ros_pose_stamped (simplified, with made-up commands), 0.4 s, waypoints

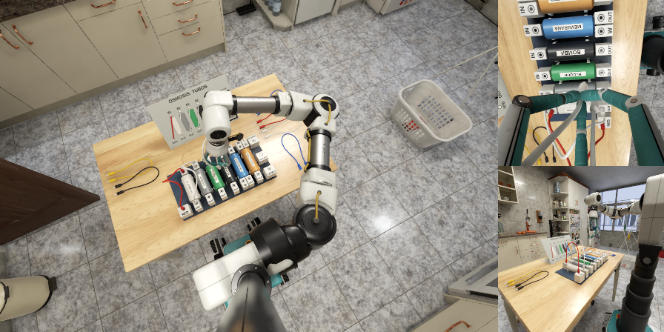R 406 -68 276, 4 11 -99, -83 56 3, 2, tips 0 -7 200, 5 2 200, -8 5 201. Base. Camera 45 -34 1124, 32 -15 -93, -44 -90 0
pose: {position: {x: 0.4063, y: -0.0678, z: 0.2756}, orientation: {x: -0.466, y: 0.883, z: 0.039, w: 0.044}}
gripper: {position: 0.0018}
thumb: {thumb_x: 0.0000, thumb_y: -0.0068, thumb_z: 0.2004}
index: {index_x: 0.0054, index_y: 0.0016, index_z: 0.1996}
middle: {middle_x: -0.0078, middle_y: 0.0053, middle_z: 0.2008}
base: {forward: 0.0000, left: 0.0000, turn_left: 0.000}

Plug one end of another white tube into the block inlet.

pose: {position: {x: 0.3633, y: 0.0117, z: 0.2392}, orientation: {x: -0.364, y: 0.931, z: 0.016, w: 0.010}}
gripper: {position: 0.0221}
thumb: {thumb_x: 0.0000, thumb_y: 0.0132, thumb_z: 0.1925}
index: {index_x: -0.0167, index_y: -0.0099, index_z: 0.1893}
middle: {middle_x: 0.0170, middle_y: -0.0103, middle_z: 0.1889}
base: {forward: 0.0001, left: 0.0000, turn_left: 0.000}
